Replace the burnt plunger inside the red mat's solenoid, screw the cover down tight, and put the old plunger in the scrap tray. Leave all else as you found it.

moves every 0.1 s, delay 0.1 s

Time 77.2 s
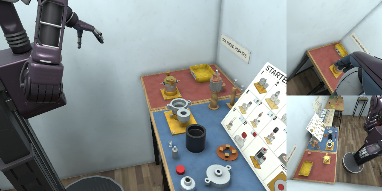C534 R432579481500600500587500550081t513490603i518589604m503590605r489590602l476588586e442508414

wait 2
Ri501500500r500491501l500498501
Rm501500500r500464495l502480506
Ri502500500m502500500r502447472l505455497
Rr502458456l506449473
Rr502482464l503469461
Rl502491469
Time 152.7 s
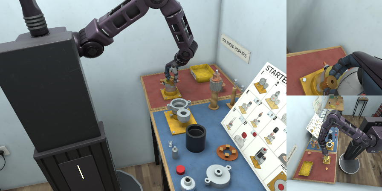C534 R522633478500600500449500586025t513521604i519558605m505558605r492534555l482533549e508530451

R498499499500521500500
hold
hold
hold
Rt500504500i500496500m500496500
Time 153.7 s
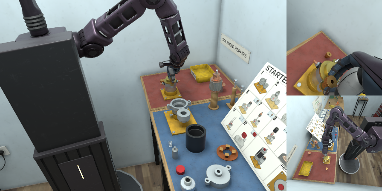C534 R522632478500600500482500598020t513523605i520556605m505555605r492534555l482533550e506528443

R498500502499437500500t502522491i499490496m499490495r500500497
R498500501499434501500t501523491i499489496m500489496l501501498
R498499501500435500500r500500498
R497499501500435500500r500500498l500500498
R497500500500435500500i498489497r500500498l500500498
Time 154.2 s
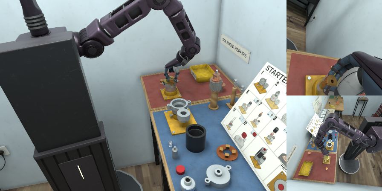C534 R522632478500600500409500540017t514525604i520554604m505554605r492534552l483534547e509534460

R498500500500435500500
R498500500500434500500t500523491i498490497r500500498l500500498
R498500500500434500500
R498500500500434500500
R498500500500434499500r500501499l500501499e492490512
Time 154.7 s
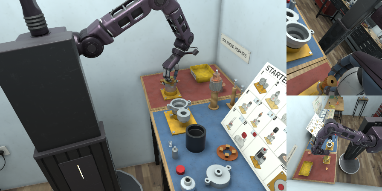C534 R522632478500600500423500436017t513524604i520554605m505554605r492534549l482533544e508535471

R499500500500434499500
R499500500500435500500
R499499500500435500500
R500499500500434500500r499501499l500501499
R500500500500436500500e486485507
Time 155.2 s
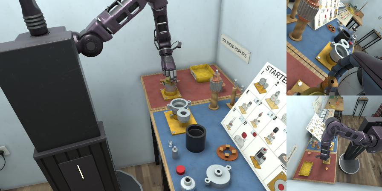C534 R522632478500600500525500403017t512525604i520554605m505554605r492535548l482534543e502528477

R500500499500438501500e496491492
R500500500500436500500e506495475
R499500500500438500500
R498500500501457500500
R499500500501480500500
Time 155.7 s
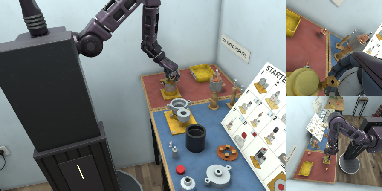C534 R522632478500600499597500476017t512524604i520554605m505554605r491535547l482535543e501523472

R499500501
hold
hold
R499500501500502500500t501513496i499494498m500494497
R499500501500508500500t500501500i500499500m500499500
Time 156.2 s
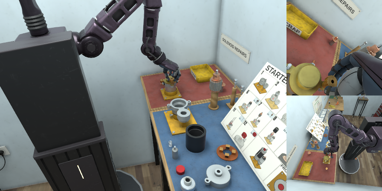C534 R522632478499600500600501493017t512525604i520554605m505554605r491535547l482535543e502523468

R500500500500528500500t500498500i500502500m500502500
R500500500499550500500t500497500i500503500m500503500
R500500500499563499500i500503500
R499499501500566499500i500501500e503510512
R499499500501566500500t501500500i500499500
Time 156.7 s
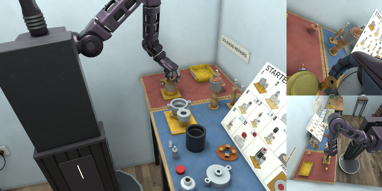C534 R522632478500600500581500441024t512521604i520557605m506557605r491535547l482535543e500524476

R498500499501566501500
R497500499500565501500i500500501r500500502l500499503
R497500500500566501500i500501500r500500503
R497500501500565500500
R498500500500566500500r500500503l501499504
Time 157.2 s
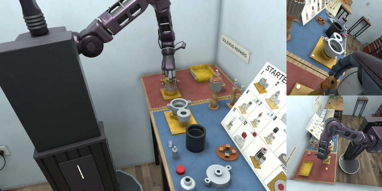C534 R522632478500600500482500402024t512521604i520557605m506558605r491535549l481534545e506531474

R498500500500565501500i500501500r500500503
R498499500501565501500r500500502
R498499501501565500500r500500502l500499502
R498499501500564500500l500500501
R499500501500565500500l500500501
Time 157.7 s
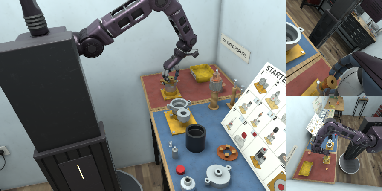C534 R522632478500600500403500474025t512521604i520558605m506558605r491535553l482533549e510536466

R499499501500565500500r500499501
R499499500501565500500
R499499500501565500500
R499499500500564500500r500499501e492487458
R499499501500561500500
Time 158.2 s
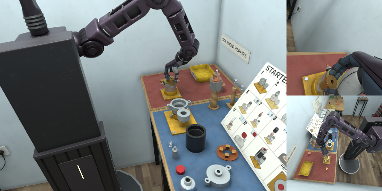C534 R522632478500600500434500575025t512521604i520558605m506558605r491534555l482533550e508531453

R498499500500540500500
hold
hold
hold
hold
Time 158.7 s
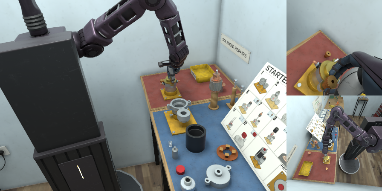C534 R522632478500600500487500599025t512521604i520558605m506558605r491533556l482533550e506528439

Rt500505500i500496500m500495500
R498499500500499499500
R499500501500497500500i500496500m500495500
R499500501500492500500i500499500m500498499
R499500502500473500500t501513496i499495498m499494497r500501498l501500499
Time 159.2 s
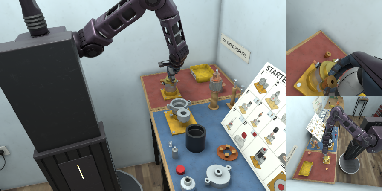C534 R522632478500600500485500599020t512522605i520556605m506555606r491533556l482533550e506528440

R498500502500451499500t502522492i499491497m499490495r500500497l501500498
R498500501500438500500t502520493m500491496
R498500501500434500500t501521492i499490497r500500498l500500498
R497499501499434500500t501522492m500491497r500500498l500500498
R497499500499435500500r500500498
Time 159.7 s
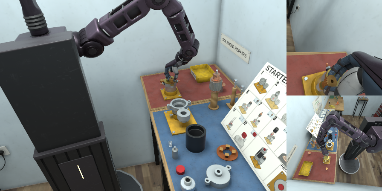C534 R522632478500600501420500560017t514525604i520555605m505554604r492534553l482533548e509532455

R497500500500434500500i498490497r500500498l501501498
R498500500500434500500
R498499500500434500500t501522491m500491496r500500498l500500498
R498500500500434500500
R498500500500434500500
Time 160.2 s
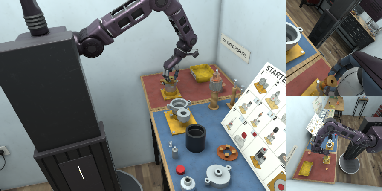C534 R522632478500600500411500454017t514524604i520554605m505553605r492534550l482534545e509536468

R499499499500435500500t500522492r500501499l500501499
R499499499500434499500
R499499500500435499500
R500499500500435500500
R500499500500435500500r500501499l500501499e486484508
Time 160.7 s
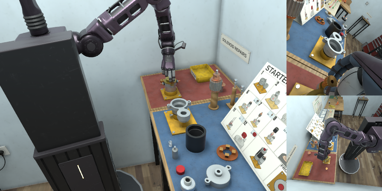C534 R522632478500600500502500400017t513524604i520554605m505554605r492534548l482535543e504530475

R500499500500436500500
R499499500500438500500
R499498500500438500500
R499497501500439500500r500501499
R499497501501457500500
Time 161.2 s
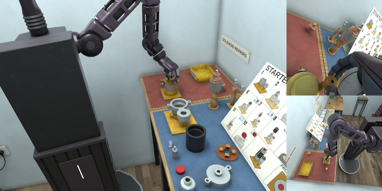C534 R522632478500600499590500456017t512525604i520554605m506554605r492535547l481536543e499523476

R498498501501479500500
R499499501
hold
hold
hold
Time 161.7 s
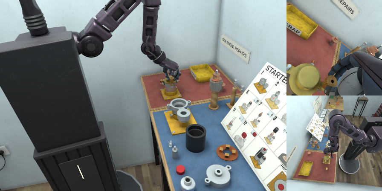C534 R522631478499600500600501493017t512525604i520554605m506554605r492536547l481536542e500522470

hold
R500499500
hold
hold
hold
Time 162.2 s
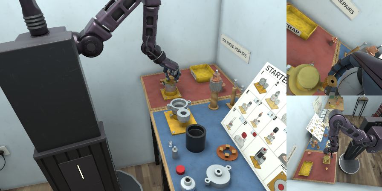C534 R522631478499600500600501493017t512525604i520554605m506554605r492536547l481536542e500522470

R499492500
R498485502
R492480513500498499500e485483500
R484481528500495500500e486486502
R477486543500491500500e491493507
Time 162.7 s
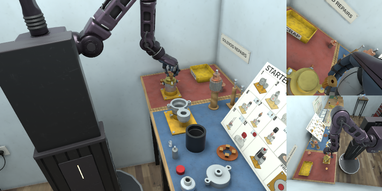C534 R520626481500600500600500495017t512525604i520554605m506554605r492536547l481536542e497518470

R473492552500489500500e498502511
R471498556500488500500e501508519
R470501557500488500500e500512525
R470510554500488500500e503520531
R473521549501488500500e510531532
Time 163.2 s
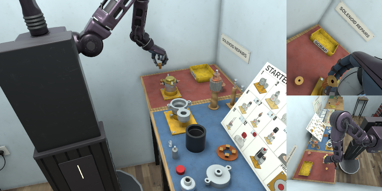C534 R508624507500600499599500513017t512525604i520554605m506554605r492536547l481536542e494518477

R479538538501488501500t503522492e518546531
R486550527501488501500e523558526
R492556515501490500500
R495553507501492500500e521560510
R498541502e514547504
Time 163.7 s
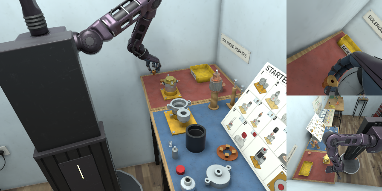C534 R500644522500600499595500531017t513525604i520555605m506554605r492536547l481536542e502540491

R499528500e509533500
R499514499
hold
hold
hold
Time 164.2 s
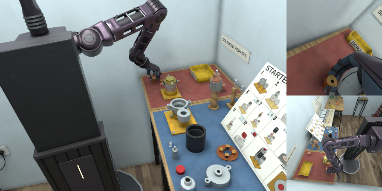C534 R499654522500600499594500534017t513525604i520555605m506554605r492536547l481536542e507555492

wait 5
Rt501511497i499494499m500495499
Rt500499500i500499500m500499500
Rt500498500i500502500m500502500
Rt500496500i500504500m500504500
Rt500490500i500511500m500511500r500500501l500500501
Rt500486500i500514500m500514500r500498505l501498503
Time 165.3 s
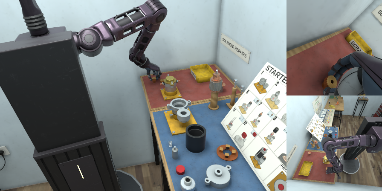C534 R499654522500600500594500534023t513522604i520557605m506556605r492536547l481536542e507555492

Rt500490500i500509500m500510500r500499504l501497503
Rr500498504l500498505
Rr500499504
Rr500500504l500500503
R499492500
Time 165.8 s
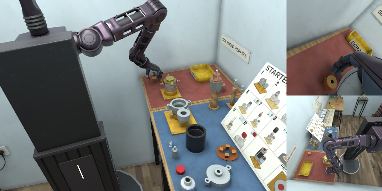C534 R500654522500600500594500534047t513509604i520569605m506569605r492533552l482533548e507555492

R499478500500502500500l501500501
R500461497500505500500
R504446491500507499500l500500501
R512444479500508499500
R521455464500509500500e481443472
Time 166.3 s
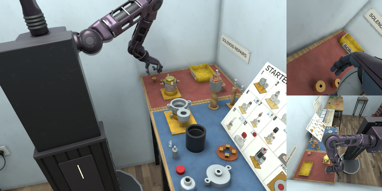C534 R500641521500600500596500529048t513509604i520569605m506569605r492534555l482533550e502539491

R529472451500509500500e489459468
R535487444499509500500
R534501445499509500500
R532512449499509500500
R523519460499508499500
